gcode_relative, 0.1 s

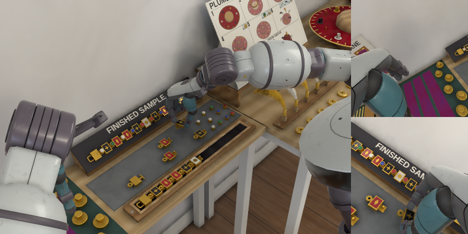R 779 -195 832, -1 11 -99, 99 15 1, 12, tips 21 35 153, 23 80 155, 9 55 81. L 641 321 1079, 0 0 -100, -100 0 0, 119, tips 22 14 152, 30 -130 154, 6 -130 154. Base. Camera 72 514 1689, 55 -53 -64, -73 -69 -5

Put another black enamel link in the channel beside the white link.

T1 G91 G1 X-14.4 Y4.9 Z2.4 A0.0 B0.0 C-1.5 S0.0
